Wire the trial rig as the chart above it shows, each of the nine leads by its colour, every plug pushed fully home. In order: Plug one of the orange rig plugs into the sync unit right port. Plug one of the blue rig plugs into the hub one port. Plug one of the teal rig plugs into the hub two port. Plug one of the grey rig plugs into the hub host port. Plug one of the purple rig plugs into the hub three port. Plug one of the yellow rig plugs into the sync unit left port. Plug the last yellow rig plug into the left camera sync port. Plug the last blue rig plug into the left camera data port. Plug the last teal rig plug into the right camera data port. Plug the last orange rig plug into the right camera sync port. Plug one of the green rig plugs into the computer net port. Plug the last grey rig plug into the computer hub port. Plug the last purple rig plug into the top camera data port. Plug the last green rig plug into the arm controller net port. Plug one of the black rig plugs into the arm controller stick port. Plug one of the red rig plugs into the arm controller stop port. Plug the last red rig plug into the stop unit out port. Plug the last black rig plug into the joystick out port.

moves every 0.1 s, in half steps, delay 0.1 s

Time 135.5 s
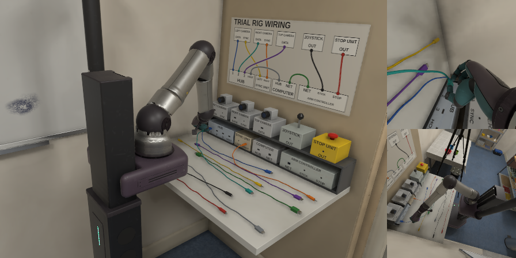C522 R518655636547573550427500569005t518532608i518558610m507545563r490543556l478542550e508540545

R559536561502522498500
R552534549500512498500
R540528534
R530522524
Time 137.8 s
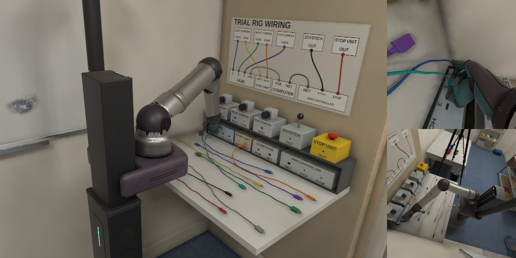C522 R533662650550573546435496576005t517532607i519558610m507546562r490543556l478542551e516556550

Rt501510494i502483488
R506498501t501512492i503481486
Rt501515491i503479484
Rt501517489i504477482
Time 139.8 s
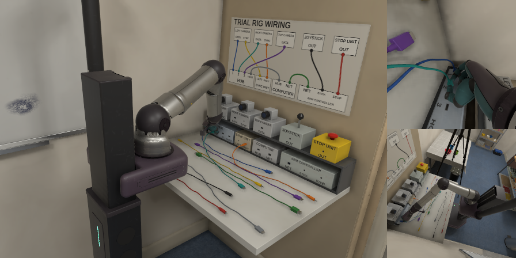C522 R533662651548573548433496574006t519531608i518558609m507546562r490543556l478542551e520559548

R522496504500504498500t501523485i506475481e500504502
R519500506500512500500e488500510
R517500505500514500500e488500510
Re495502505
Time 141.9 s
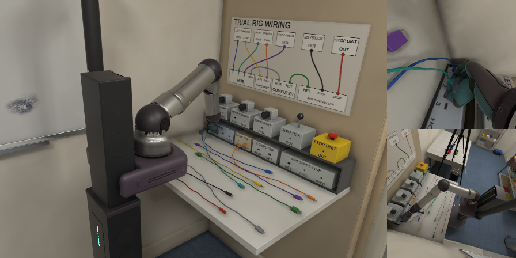C522 R534662652552573544438496578004t521533606i518559609m507546562r490543556l478542551e518558549

R523496498e585558441
hold
R514500501502504500500
R512500502502512500500e466478526
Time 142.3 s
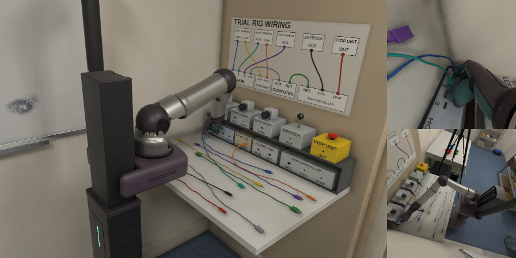C522 R534662652547574549430496572005t522533606i518559609m507546562r490543556l478542551e531566541

R514500503502514498500e457472532
R514498503e471484521
Re490498508
hold
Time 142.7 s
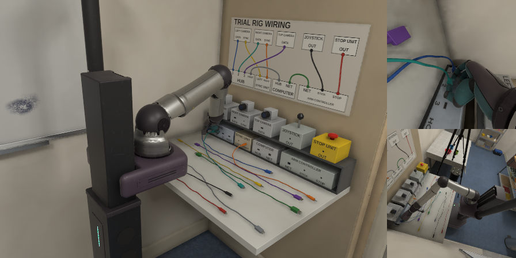C522 R534662652549573547434496575005t521533607i518559609m507546562r490543556l478542551e525562545

hold
hold
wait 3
R513502505500510500500
R515498507500516500500
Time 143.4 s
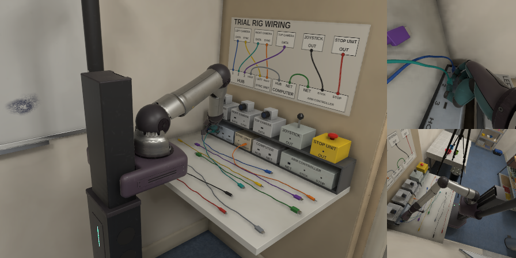C522 R534662652550573547435496576005t521532607i518559609m507546562r490543556l478542551e525562545

R517498509500516498500
hold
R517502505502498500500
R518502503502490500500
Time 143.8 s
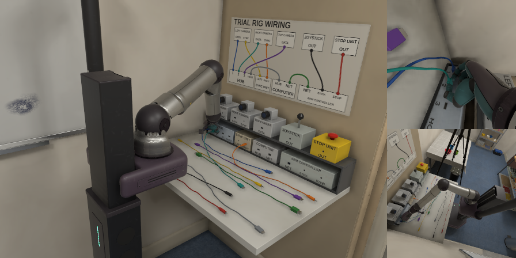C522 R534662652553573543440496580005t522532607i518559609m507546562r490543556l478542551e517559550

R508512500500480502500e612578430
R513506498500478500500
R523496498502484500500
R524490501
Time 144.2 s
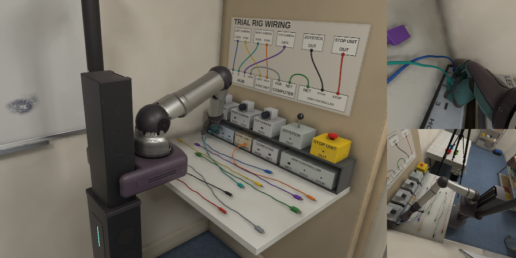C522 R534663652548574547433497574005t521532607i518559610m507546562r490543556l478542551e529566542

R510506500500498500500
R498518500498506500500
R504504501500512500500e396406581
R512494502502514498500
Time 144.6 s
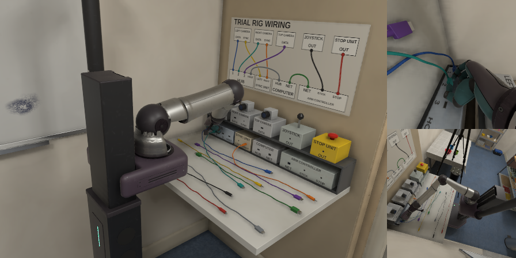C522 R535663653547574549431496572005t521532607i518559609m507546562r490543556l478542551e536574537

R518486503
hold
hold
R514492503
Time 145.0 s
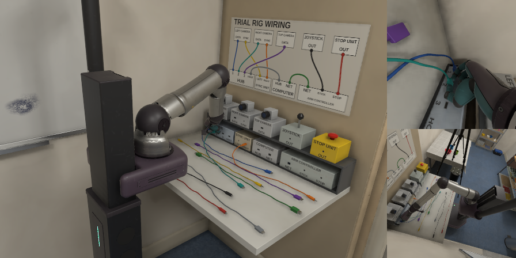C522 R535662653549574546435496576005t521532607i518559609m507546562r490543556l478542551e524562546

hold
R512494502502502498500
R514494503
hold
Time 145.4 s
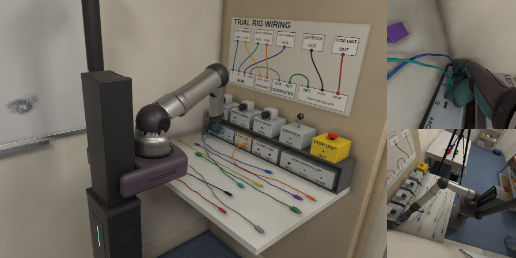C522 R535662653550574546435496576005t521532607i518559609m507546562r490543556l478542551e523562546

R515496505
hold
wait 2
R510496502
R506496501t499517490i504479487
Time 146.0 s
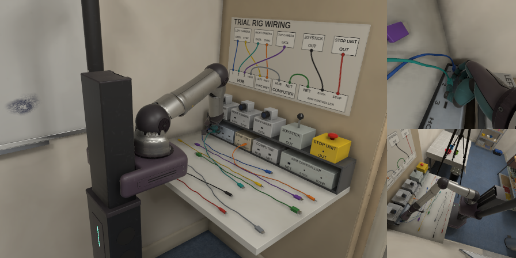C522 R535662653550573546435496576005t521532607i518559609m507546562r490543556l478542551e523562547

R500498498t499506497i501492496
R496498497t500499500i500501500
Rt500497500i500503500
Rt500494500i500505500
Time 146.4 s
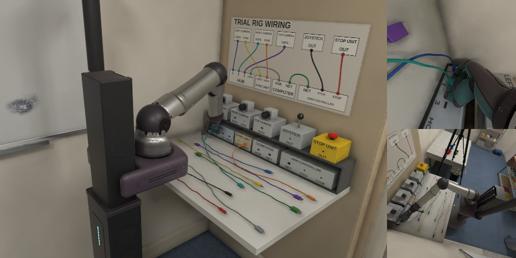C522 R535662653550573546435496576006t521531607i518559609m507546562r490543556l478542551e521560547

Rt498493501i499508499m500499505r500498503l500498503
R497496495t497497500i499506499m500499506r500499503l500499503
R492486490t497501499i499502499m500498508r500498508l501498506
R483476484500502502500m500499507r500499504l501499503
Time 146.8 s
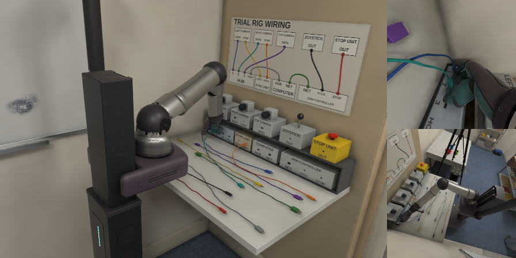C522 R535662653550573546436496576015t519525607i517567608m507544567r490542559l478541553e520560548

R472464474501504504500t499502499
R464456464501506506500m500500503r500500502l500500502
R455452448501514515500t500501500m500500502
R447452437502522523500
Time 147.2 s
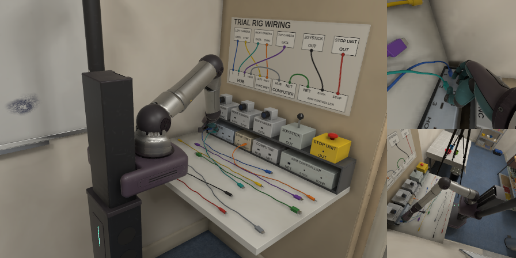C522 R531657649550574546437494578012t517528606i517566608m507543573r490541563l478540557e517553548

R449460429500530531500r500500502l500500502
R455472430501532535500t500497500i500502499
R462482433501534537500r500499501
R466488436501534537500i500502500r500499501l501499501
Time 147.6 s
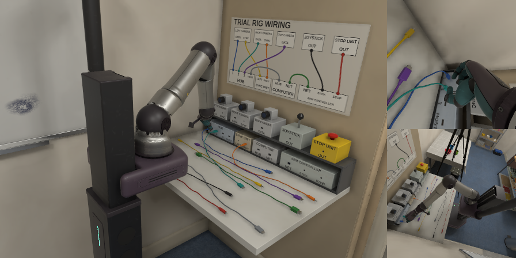C522 R522651638543581539451484586013t518527606i517567608m507543574r490541566l478540559e509541545

R465488438501534535500
R465490438501534535500
R465490438503534537500
R465490438503534537500
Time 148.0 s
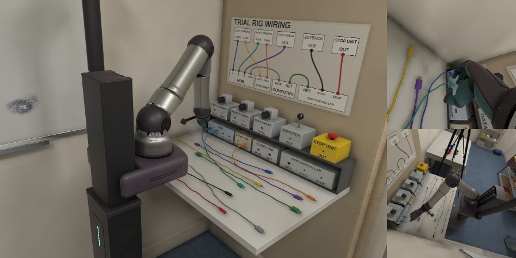C522 R516650629533588533472476593016t518525606i517568608m507543574r490540566l479539560e506535542

R465492438503534537500
R465492438501534535500
R465492438501534535500
R465492438501534537500
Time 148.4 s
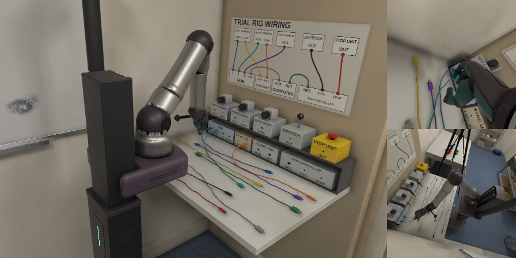C522 R510649619520593529496471596016t518525606i517568608m507543574r490540566l479539560e505530538

R466492436501534537500
R466492436501534537500
R466492436503534537500
R466492436503534537500
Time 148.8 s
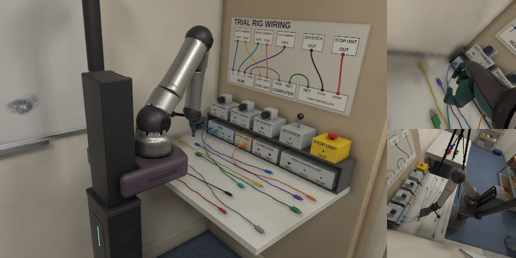C522 R504648609507596528520471594016t518525606i517568608m507543574r490540566l479539560e504527534

R466494436503534537500
R466494436501534535500
R464494436501532535500
R466494436501532537500
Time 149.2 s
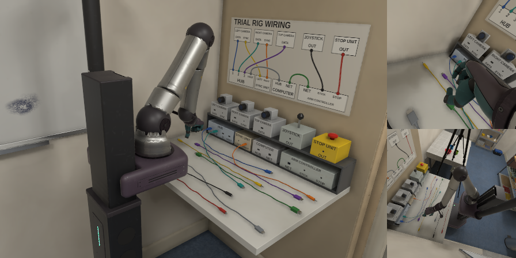C522 R498647600493595529542476588016t518525606i517568608m507543574r490540566l479539560e505524530

R466494436503534537500
R466496436503534537500
R466500436501534537500
R466510436501532535500
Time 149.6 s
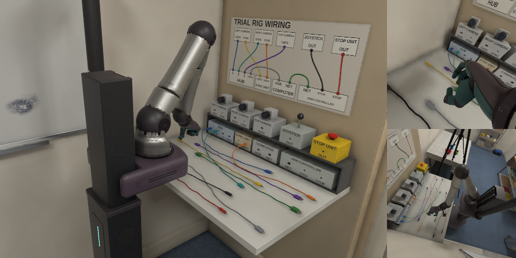C522 R492647590479592533561486578016t518525606i517568608m507543574r490540566l479539560e506522526

R467536439502530533500
R470564445502526529500
R479580461502520523500
R488580477
